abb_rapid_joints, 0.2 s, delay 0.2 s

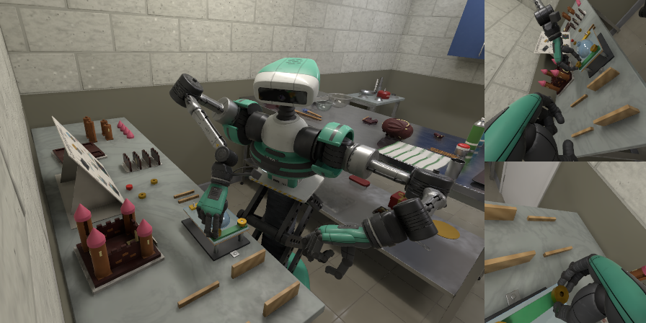R joints 134 18 -121 110 77 -49 79, 493 46 94, -1 -1 -100, 94 34 -1, 22, tips 15 29 124, 24 67 125, 6 65 125, -10 43 56, -22 42 51. L joints 102 82 -79 88 133 -74 -88, 518 366 188, 39 -13 -91, -4 99 -16, 16, tips 17 -26 107, 17 -69 108, 6 -44 74, -10 -40 66, -21 -39 60. Torso joints 207. Base. Camera 987 482 658, -72 -53 -45, -61 79 7
T_ROB_R: MoveAbsJ [134.4,18.2,-121.0,109.7,77.1,-49.5,78.8], vmax, fine, tool0;
T_ROB_R: g_MoveTo 21.9;
T_ROB_R: Set_thumb [15.3,28.9,124.2];
T_ROB_R: Set_index [24.3,66.5,125.1];
T_ROB_R: Set_middle [6.4,65.0,124.7];
T_ROB_R: Set_ring [-10.1,43.3,55.9];
T_ROB_R: Set_little [-21.8,41.6,51.4];
T_ROB_L: MoveAbsJ [102.1,81.6,-79.2,88.5,132.7,-74.3,-87.6], vmax, fine, tool0;
T_ROB_L: g_MoveTo 15.6;
T_ROB_L: Set_thumb [17.0,-25.6,106.6];
T_ROB_L: Set_index [17.0,-68.7,108.0];
T_ROB_L: Set_middle [6.4,-43.7,74.3];
T_ROB_L: Set_ring [-10.0,-39.9,65.8];
T_ROB_L: Set_little [-21.1,-38.8,59.7];
Set_torso [206.7];
Set_base [0.0,0.0,0.0];

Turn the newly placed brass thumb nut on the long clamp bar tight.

T_ROB_R: MoveAbsJ [128.4,2.7,-114.2,95.2,84.5,-85.1,120.2], vmax, fine, tool0;
T_ROB_R: g_MoveTo 6.7;
T_ROB_R: Set_thumb [17.1,45.0,119.0];
T_ROB_R: Set_index [22.6,57.1,122.6];
T_ROB_R: Set_middle [6.2,58.6,122.3];
T_ROB_R: Set_ring [-10.4,42.7,56.0];
T_ROB_R: Set_little [-21.8,41.6,50.4];
T_ROB_L: MoveAbsJ [102.2,81.5,-79.1,88.3,132.7,-74.4,-87.5], vmax, fine, tool0;
T_ROB_L: g_MoveTo 15.5;
T_ROB_L: Set_thumb [16.9,-24.8,106.7];
T_ROB_L: Set_index [16.7,-68.7,107.9];
T_ROB_L: Set_middle [6.4,-43.8,74.4];
T_ROB_L: Set_ring [-10.1,-39.6,65.5];
T_ROB_L: Set_little [-21.4,-39.2,59.1];
Set_torso [205.3];
